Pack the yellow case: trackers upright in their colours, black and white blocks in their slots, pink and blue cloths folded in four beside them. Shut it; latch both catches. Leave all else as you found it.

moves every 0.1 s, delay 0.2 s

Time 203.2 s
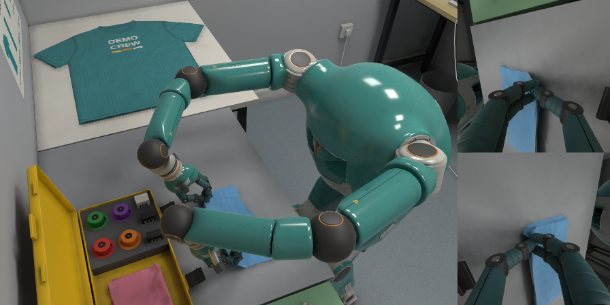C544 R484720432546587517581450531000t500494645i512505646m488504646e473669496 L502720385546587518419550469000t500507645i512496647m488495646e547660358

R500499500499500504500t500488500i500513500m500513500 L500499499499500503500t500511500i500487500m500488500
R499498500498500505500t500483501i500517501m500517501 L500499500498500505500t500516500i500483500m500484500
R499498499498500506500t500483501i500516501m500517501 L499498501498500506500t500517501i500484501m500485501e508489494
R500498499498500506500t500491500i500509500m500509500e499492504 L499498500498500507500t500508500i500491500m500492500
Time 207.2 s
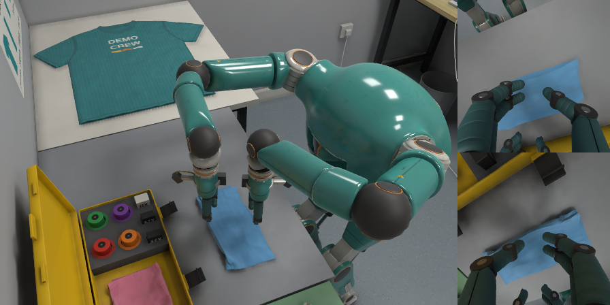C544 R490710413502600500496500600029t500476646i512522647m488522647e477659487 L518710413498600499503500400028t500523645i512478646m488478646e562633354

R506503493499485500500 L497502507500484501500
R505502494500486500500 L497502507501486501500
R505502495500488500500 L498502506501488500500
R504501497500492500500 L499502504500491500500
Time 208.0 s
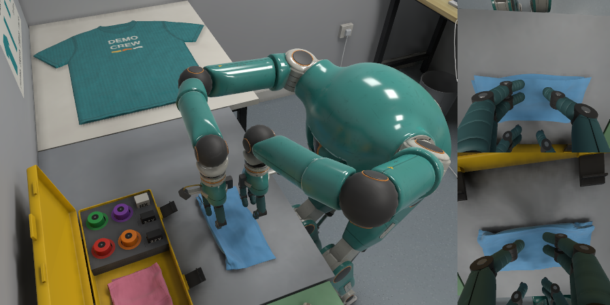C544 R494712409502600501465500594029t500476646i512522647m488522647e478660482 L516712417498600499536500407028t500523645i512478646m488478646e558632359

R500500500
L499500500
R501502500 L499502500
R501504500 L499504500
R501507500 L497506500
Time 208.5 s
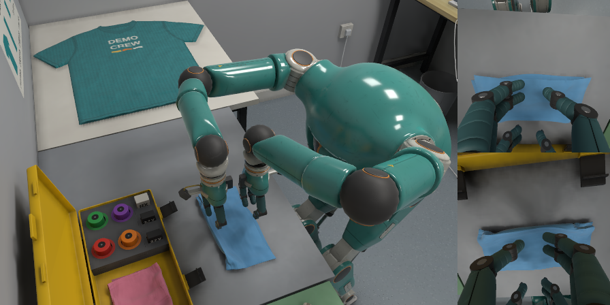C544 R494712409502600501464500593029t500476646i512522647m488522647e478661482 L516712417498600499535500406028t500523645i512478646m488478646e558631359

R502509501500500499500 L496509499500500501500
R503512501 L495512499
R503514501500501500500 L494513499
R503514501 L494513499499501501500
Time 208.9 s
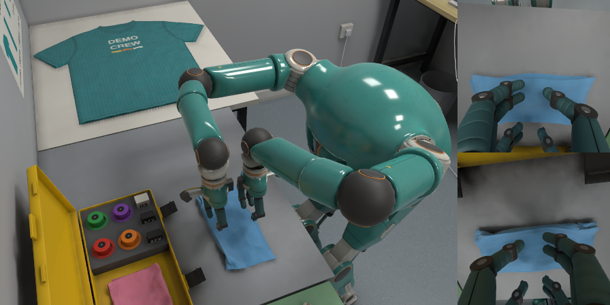C544 R495715409503600501464500593029t500476646i512522647m488522647e478663483 L515716417497600499535500406028t500523645i512478646m488478646e557634359

R502511501500500499500 L496512499
R501508500500500499500 L497509500e497501502
R501507500 L498507500e498498503
R501506500 L499505500e499497503
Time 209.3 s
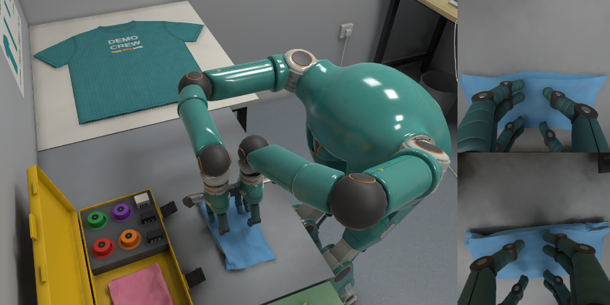C544 R496721410504600501465500594029t500476646i512522647m488522647e478666483 L513721417496600498534500406028t500523645i512478646m488478646e554636360

R500504501e500498500 L500504500e499498502
R500503500 L500503500e499499502
R499502500 L500503500e499499502
R500503500 L500503500e500498501
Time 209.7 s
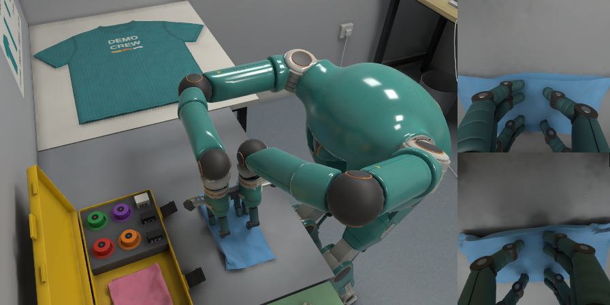C544 R496723410504600501465500594028t500476646i512522646m488522647e478666483 L512723417496600498535500406028t500523645i512478646m488478646e554635361

hold
hold
Rt500504500i500497501m500495500 Lt500497500i500503501m500504500
Rt500505500i500496501 Lt500496500
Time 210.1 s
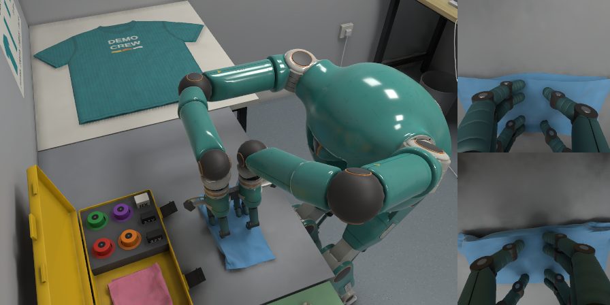C544 R496723410504600501465500594028t500476646i512521646m488522647e478666483 L512723417496600499535500406028t500523645i512478646m488478646e554634361

Rt500505500i500496500m500495500 Lm500504500
Rt500505500i500495500m500495500 Lt500496500i500504500m500504500
Rt500505500i500495500m500495500 Lt500496500i500504500m500504500
Rt500505500m500495500 Lt500496500m500504500
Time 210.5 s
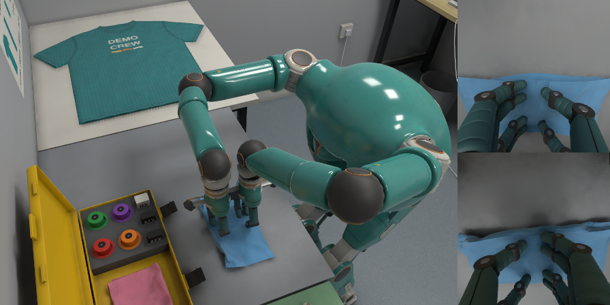C544 R496723410503600501465500594018t500482646i512517646m488516647e478666483 L512723417496600499535500406020t500519645i512482646m488483646e554634361

Rt500505500i500496500m500495500 Lt500496500i500503500m500504500
Rt500505500i500496500m500494500 Lt500496500i500503501m500504500
Rt500505500i500496501m500494500 Lt500496500m500504500
Rt500506500i500496501m500494500 Lt500496500i500503501m500505500
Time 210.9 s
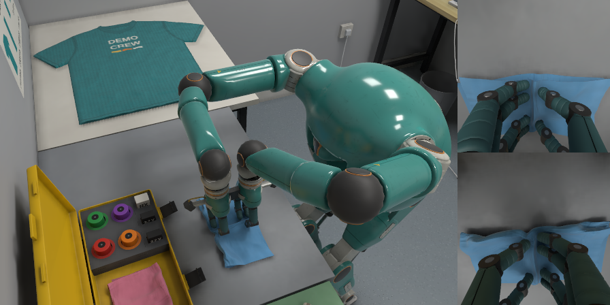C544 R496723410504600501465500594007t500487646i512512646m488511647e478666483 L512723417496600499535500406010t500514645i512486646m488487646e554634361

Rt500506500i500495500m500494500 Lt500496500i500503501m500505500
R499503500t500506500i500494500m500494500 Lt500496500i500504500m500505500
Rt500507499i500494499m500493499 Lt500496500i500504500m500505500
Rt500502499i500493500 Lt500495500i500504501m500505500
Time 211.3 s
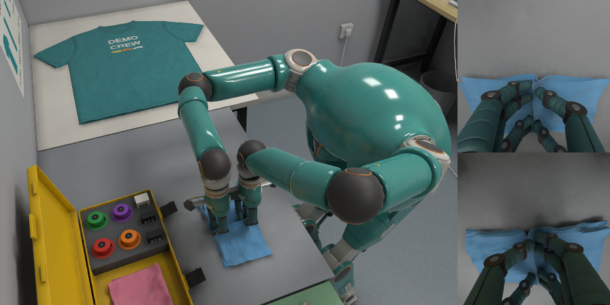C544 R496723410504600501465500594000t500492647i512509647m488506648e477666483 L512723417496600499535500406002t500510645i512490646m488492647e554634362

Rt500508497i500494498m500493497 Lt500495500m500506500
Rt500516493i500489495m500487494 Lt500496499i500504500m500507499
Rt500523488i500484492m500483491 Lt500499499i500505500m500506499
Rt500523487i500484491m500481490 Li500506500m500503499
Ri500484492
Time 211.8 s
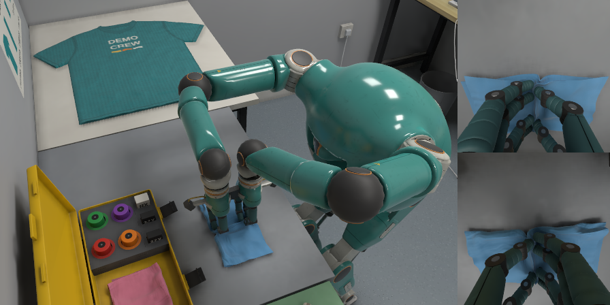C544 R496723410504600501465501594000t500492647i512506647m488505648e477666483 L512723417496600499535500406000t500509647i512493647m488495648e554634362

Rm500482491 Lt500496498i500501499m500504498
Lt500488495i500505497m500510496
Lt500481491i500511494m500515493
Lt500477489i500515493m500518491
Lt500479489
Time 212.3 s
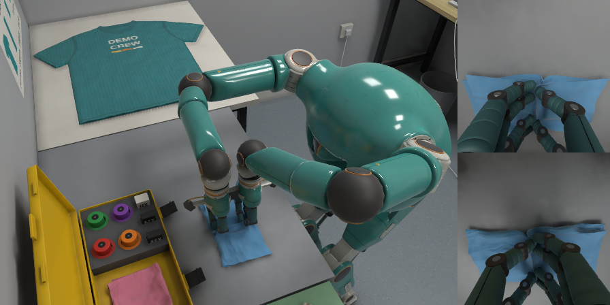C544 R496723410504600501465501594000t500493646i512506647m488504648e477666483 L512723417496600498535500406000t500509646i512497646m488496648e554634362

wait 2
R499502500 L501502499
R499500500 L501500499
R499497500 L501497500
R500494500 L500494500
R500491500 L500491500
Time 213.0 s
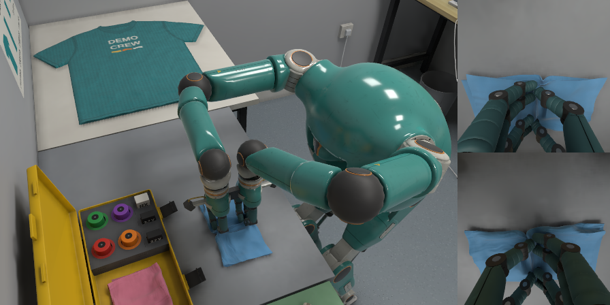C544 R496723410504600501465500594000t500493646i512506647m488504648e477665483 L512723417496600498535500406000t500509646i512497646m488496648e554634361

R500489500 L500489500
R500487500 L500488500
R500486500 L500487500
R500485500 L500485500
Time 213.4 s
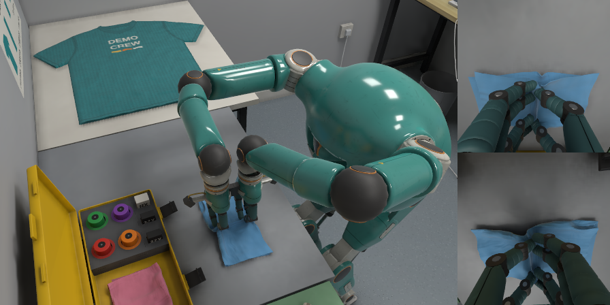C544 R496718410504600501465500594000t500494646i512506647m488504648e478663483 L512718417496600498534500406000t500509646i512497646m488496648e556632361

R500484500500501500500 L500484500
R500483500 L500483500
R500483500 L500483500500501500500
R500483500 L500483500
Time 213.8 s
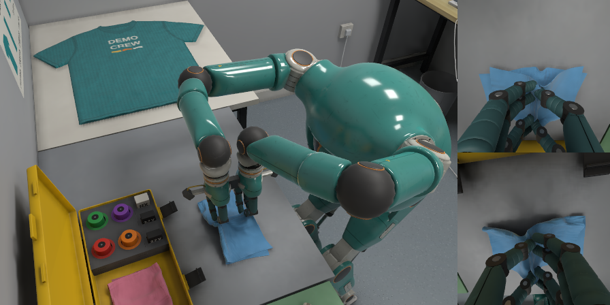C544 R496711410504600501466500594000t500494646i512506647m488504648e478660483 L512711417496600498535500406000t500509646i512498646m488496648e558629361

R500483500500501500500 L500483499
R499484500 L499484499500501500500
R499487500500501500500 L499487500
R500491500 L500491500
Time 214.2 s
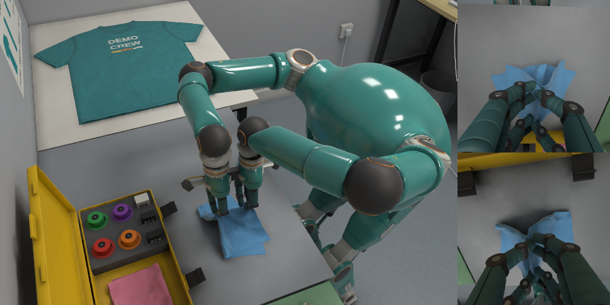C544 R496704410504600501467500594000t500494646i512506647m488504648e479656483 L512704416496600498533500406000t500509646i512498646m488496648e560627361

R500494500 L500494500
R500497500 L500497500
hold
hold
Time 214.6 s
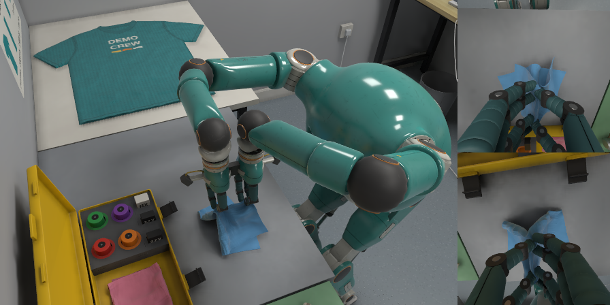C544 R496701410504600501467500594000t500494646i512506647m488504648e479654482 L511701417496600499533500405000t500509646i512498646m488496648e561626361

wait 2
R499501500 L500501499
R499503500 L499503499
R499505500 L499505500
R498507499 L499507500
R498508499 L498508499
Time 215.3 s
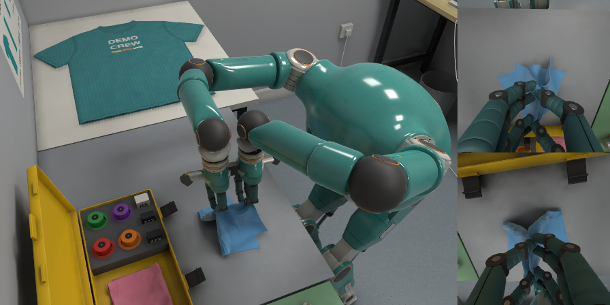C544 R496701410504600501467500594000t500494646i512506647m488504648e479655483 L511702416496600498533500405000t500509646i512498646m488496648e560626361

R498510499 L498509499
R498510499 L498510499
R498510499 L498510499e497502501
R497510499500501500500 L498510499e497502502
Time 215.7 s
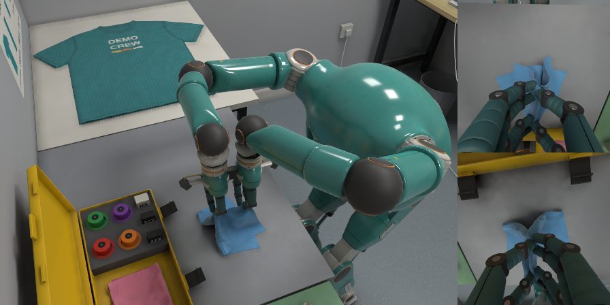C544 R495705409504600501467500594000t500494646i512506647m488504648e479657482 L510705416496600498533500405000t500509646i512498646m488496648e559628361

R497510499 L497510499e496504501
R498510499 L497511499e496505500
R498510499 L498510499
R498511500 L498510500
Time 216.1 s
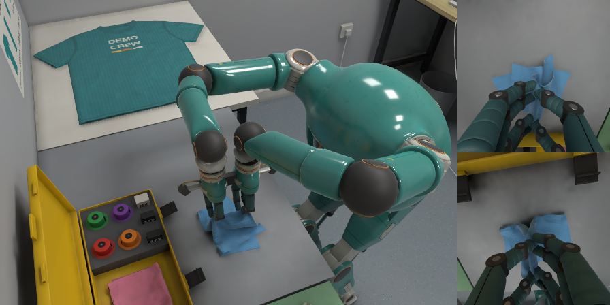C544 R494710409504600501468500595000t500494646i512506647m488504648e478659482 L509710416496600498533500405000t500509646i512498646m488496648e557629361

R497510500 L498510500500501500500
R497509499 L498509499
R498507499 L499507499
R499505499 L499505499
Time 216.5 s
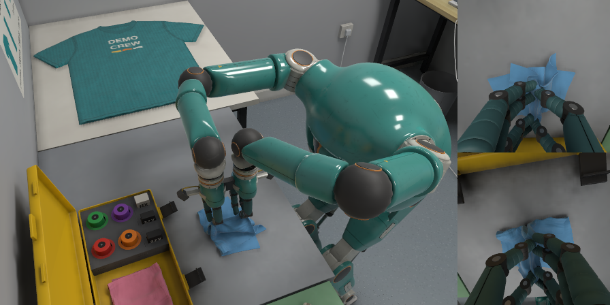C544 R493714409504600501468500595000t500494646i512506647m488504648e478662483 L508714415496600498532500405000t500509646i512498646m488496648e556632361

R499503500 L499503500
hold
hold
R500500500
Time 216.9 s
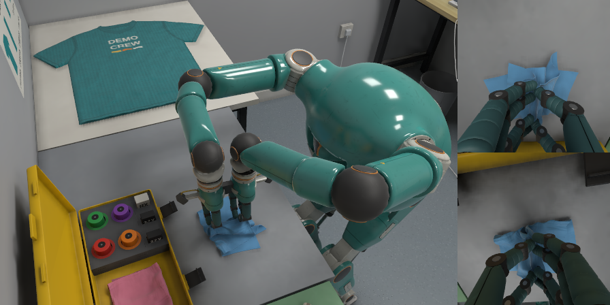C544 R492716409504600501468500595000t500494646i512506647m488504648e478663482 L508716415496600499532500405000t500509646i512498646m488496648e555632361

hold
Rt500521489i500485493m500483491
Rt500513492i500492495m500490494
Rt500497498i500504499m500505498
Rt500486499i500513500m500515499
Rt500485500i500514500m500516499
Rt500488501i500511501
Rm500505500
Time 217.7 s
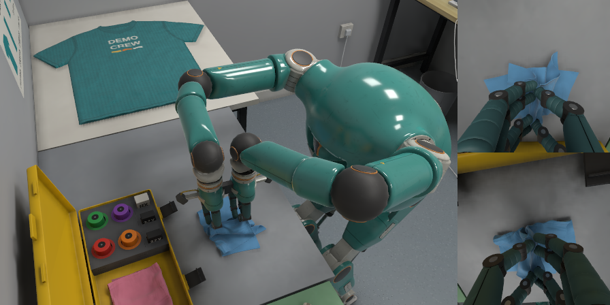C544 R492716409504600501468500595009t500486645i512513646m488512646e478663482 L508716415496600499532500405000t500509646i512498646m488496648e555632361

Rt500499500
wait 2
R500499500
R499496500
R498493500
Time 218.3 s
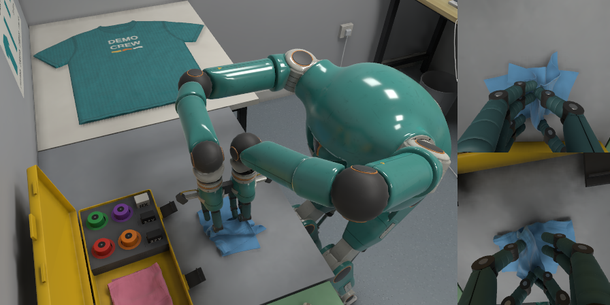C544 R492716409504600501468500595024t500479645i512520647m488520646e478662482 L508716415496600499532500405000t500509646i512498646m488496648e555632361

R497490501
R497489503
R496488504
R495491507
